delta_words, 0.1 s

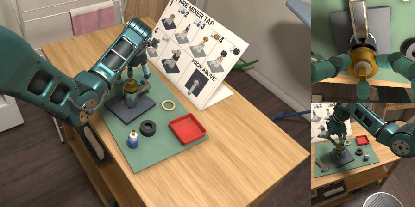R -24 634 687, -1 100 0, 18 0 -98, 39, tips 0 -27 152, 24 14 152, -24 14 152. Base. Camera 778, 7 73 68, 100 -9 0

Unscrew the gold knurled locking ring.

R left 1 down 6 cw 5 tipright 1 close 1t500500501i500500499m500500500 B500500500
